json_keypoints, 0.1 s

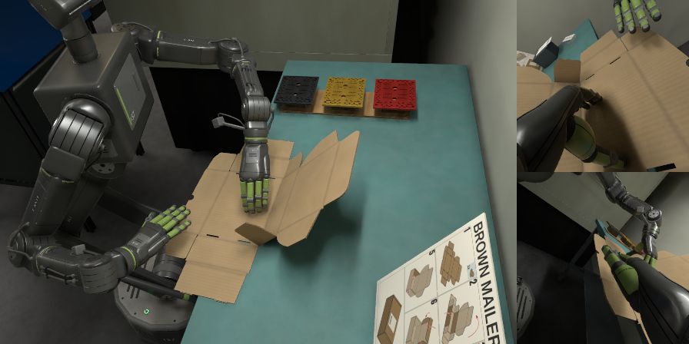R 182 -320 846, 19 37 -91, 43 80 42, 27, tips 56 104 75, 26 141 100, 4 150 106, -18 145 98, -40 121 88. L 402 -169 865, -1 -2 -100, 12 99 -2, 96, tips 19 9 122, 21 -106 124, 5 -109 125, -13 -107 122, -28 -103 103. Base. Camera 539 -938 1690, -10 71 -69, 99 4 -11
{"right": {"points": [159.5, -364.2, 955.0, 171.9, -338.4, 836.1, 192.2, -300.7, 855.8], "thumb": [55.9, 103.7, 74.7], "index": [26.1, 141.2, 99.9], "middle": [4.4, 150.5, 105.9], "ring": [-17.6, 145.2, 97.6], "little": [-39.6, 120.7, 88.1]}, "left": {"points": [402.8, -166.3, 984.9, 409.0, -111.5, 863.5, 395.2, -226.6, 866.3], "thumb": [18.7, 9.2, 122.1], "index": [21.0, -105.8, 123.9], "middle": [4.5, -108.8, 124.7], "ring": [-12.5, -106.9, 121.6], "little": [-27.9, -103.4, 102.7]}, "base": [0.0, 0.0, 0.000]}

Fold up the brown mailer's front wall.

{"right": {"points": [120.8, -342.5, 934.6, 136.2, -308.5, 818.1, 154.4, -270.9, 841.3], "thumb": [55.8, 103.8, 74.8], "index": [26.4, 143.8, 96.4], "middle": [4.4, 153.3, 101.7], "ring": [-17.5, 144.6, 98.0], "little": [-40.1, 122.8, 85.2]}, "left": {"points": [405.7, -166.9, 979.4, 410.6, -110.6, 858.8, 399.2, -225.6, 860.0], "thumb": [15.8, 8.2, 122.1], "index": [21.5, -105.9, 124.2], "middle": [1.8, -106.5, 125.7], "little": [-28.2, -104.4, 102.2]}, "base": [0.0, 0.1, 0.000]}
